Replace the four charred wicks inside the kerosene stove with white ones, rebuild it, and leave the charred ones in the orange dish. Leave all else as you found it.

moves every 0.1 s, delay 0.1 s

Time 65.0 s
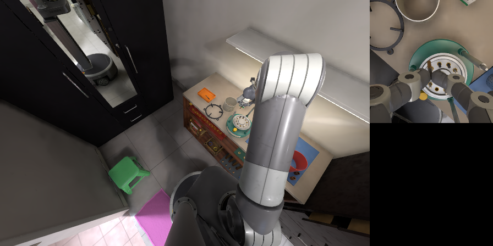C561 R595671383502599515599500487000t500486675i530595676m500510678r470595676e551550301

R464501539509503499500
R465504538509503499500
R465507539509502498500
R465510538509502498500
R466511538509502499500
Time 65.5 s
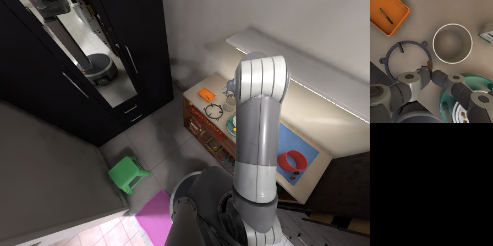C561 R575674405506595531598500482000t500486675i530595676m500510678r470595676e540556306

R467514538509502499500
R468516538509503498500
R468519538509503498500
R469522538510502498500
R472526536510502498500
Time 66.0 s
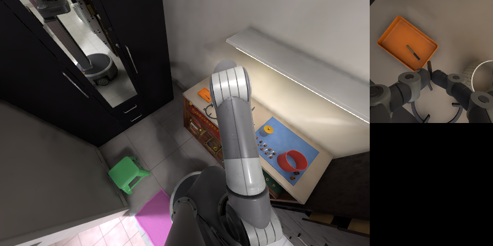C561 R557684427510589545597500477000t500486675i530595676m500510678r470595676e528571314

R473530534509502498500
R476535530508502498500
R481540525507502498500
R489542516
R497541507
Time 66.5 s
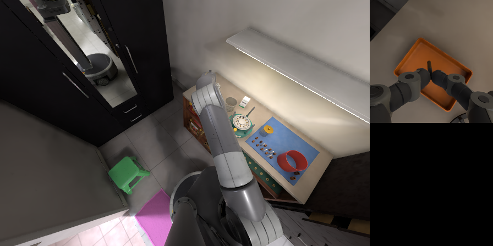C561 R545703442515583554597500474000t500486675i530595676m500510678r470595676e520595321

R501531502
R502519500501500500500
R501508499
hold
hold
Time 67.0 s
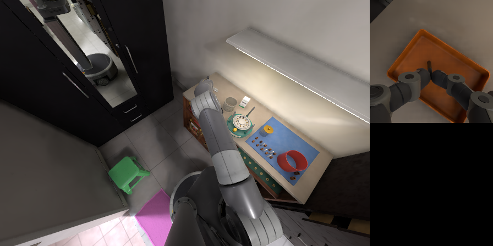C561 R545713442515582555597500474000t500486675i530595676m500510678r470595676e520602322

R501500500
hold
Rt500509496m500486493
Rt500499500m500499500
R500499500t500498500m500501500
R500498500t500497500m500502500
Rt500497500m500503500
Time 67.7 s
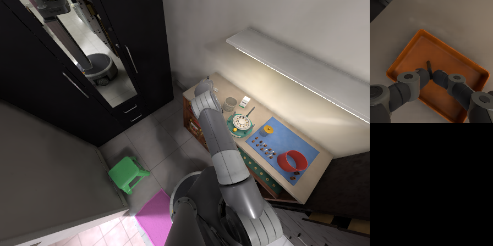C561 R545713442515582555597500474005t500484675i530595676m500512679r470595676e520602322

R500498499t500497500
R501495499t500498500i500504498m500504500r500504498
R501490499i500515492r500516491
R505483494499502500500i500520489r500517491
R512475486498505501500i500519488r500516490
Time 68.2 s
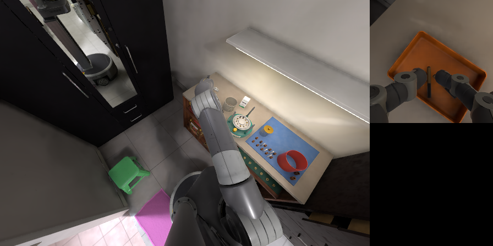C561 R545710442515582555596500474012t500481675i530604672m500516678r470604672e519598321

R519470478496508502500i500514490r500515490
R524471472493512502500i500510492r500512491
R526473470491514503500r500508493
R527475469491515504500i500504497r500504497
R529477468491516505500
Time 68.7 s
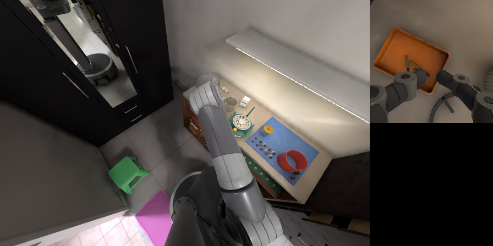C561 R557694428521588543589501455012t500481675i530623658m500517679r470622659e518583316

R530479467491516505500r500504496
R531480466492515505500
R531482465492515505500
R532483465492516506500r500503497
R532485465492516507500r500503497
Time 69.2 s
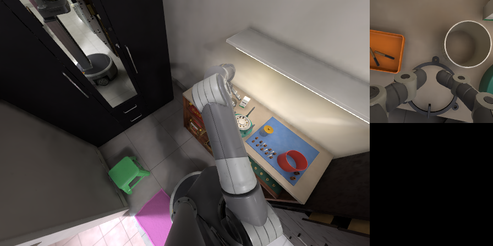C561 R574683409521595523572501431012t500481675i530625657m500517679r470622660e522572313

R532488464493515507500e515489498
R533490464494515507500e516490499
R532494464494515508500r500503497e520491500
R533497464494515508500
R532504465495515508500
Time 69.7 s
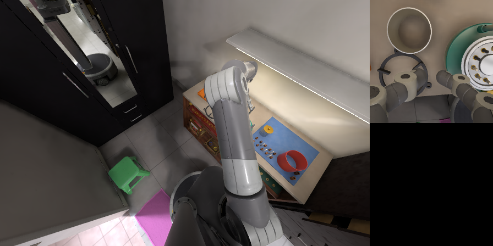C561 R591678389512599507549501413012t500481675i530625657m500517679r470620661e532566312

R529511468496514508500r500503497
R524521473497512507500
R517531481498508505500r500503497
R510535489499504502500r500503497
R504534496499502501500r500506494
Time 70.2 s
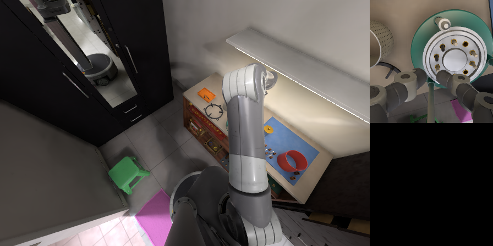C561 R604689374500600500529500404012t500481675i530625657m500517679r470618663e543570316

R501527499
R500518500r500507494
R499509499
Rr500504497
R500500500r500503497
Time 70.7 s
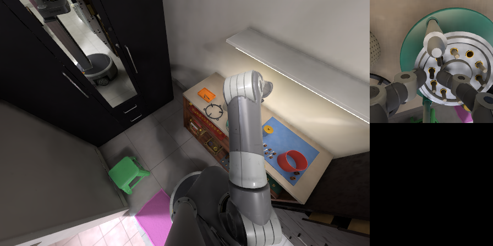C561 R605700373500600500528500404012t500481675i530625657m500517679r470623659e544575319

hold
hold
Rt500504501m500494500
hold
Rt500504500m500494499
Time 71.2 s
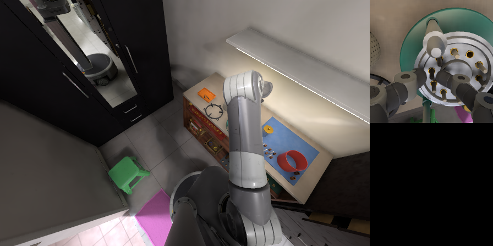C561 R605700373500600500528500404009t500483676i530625657m500514679r470625657e544575319

Rt500506500m500498500
R500499500t500501499m500497499
R500498500t500507497i500498502m500487495r500497503
R500497500t500513493i500495505m500476488r500493506
R500495500t500518491i500492507m500470484r500493506
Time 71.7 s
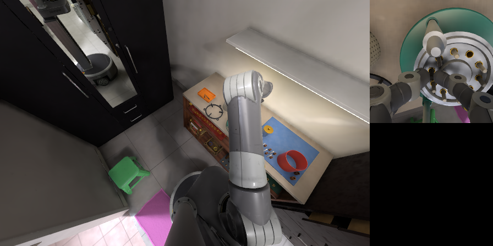C561 R605700373500600500528500404002t500486676i530624658m500511679r470624658e544575318

R500495500i500492507r500492506
Rt500518492i500492506r500492506
Ri500492506r500492506
Ri500493505r500492505
Rt500515493i500493504m500474487r500492505
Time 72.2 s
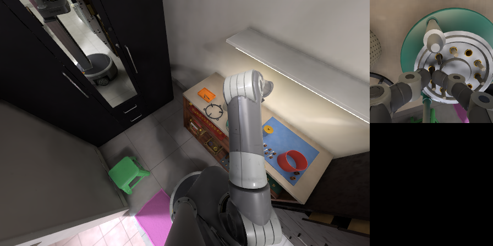C561 R605698373500600500528500404000t500487675i530612668m500510678r470611668e544574318

R500498500t500510496i500495503m500483492r500492505
R500497500t500507497i500495503m500486494r500492505
R500495500t500508497i500494503m500485493r500493504
R500494500t500511495i500496502m500482491r500496502
R500495500t500513495i500497501m500479490
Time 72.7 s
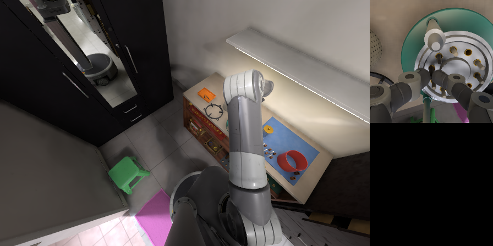C561 R605697374500600500528500404001t500486676i530602673m500511678r470600675e544574318

R500494499t500515493i500497501m500476488r500499500
R500494499t500516492i500496502m500474486r500499500
R500495500t500518491i500496502m500471484r500498501
R500495500i500496502r500497501
R500495500t500517492
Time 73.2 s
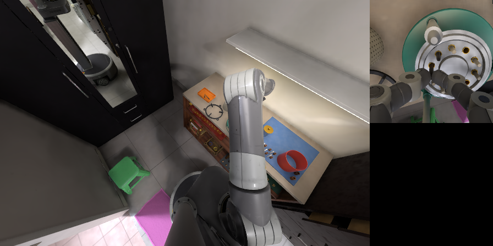C561 R605695373500600500528500404000t500487675i530597676m500510678r470597676e544572317

R500495500
R500495500
R500495500
R500494499
R500494500
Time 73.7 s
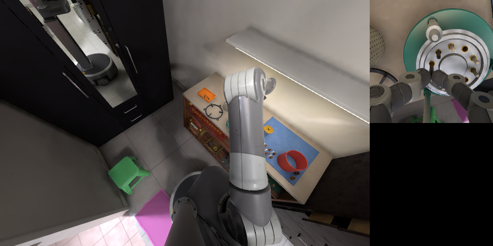C561 R604693373500600500528500404000t500487675i530595677m500510678r470595676e543571316

R500495500
R500493500
R500491499
R500492499
R500497500
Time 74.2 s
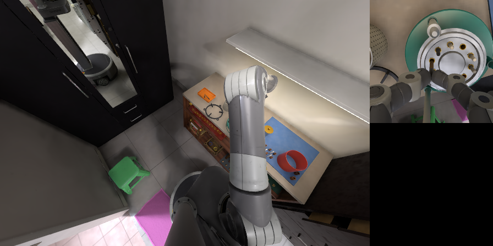C561 R605689373500600500528500404000t500487675i530595677m500510678r470595676e543569315

Rt500512495i500499500m500478489r500499500
Rt500507497i500498500m500486494
Ri500499500
R499496501
R498489504500499499500i500501500
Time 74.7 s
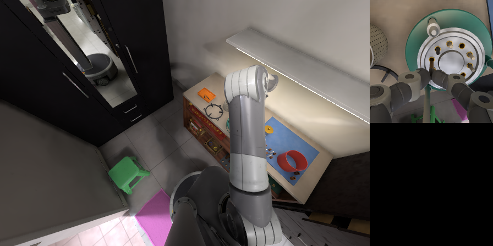C561 R604688374500600500528500404001t500486676i530593677m500511678r470593676e543569315

R492484512501497498500
R483482524501493496500
R475486534502489494500
R470492539503487493500
R468497539504485492500t500510496m500483492r500501500
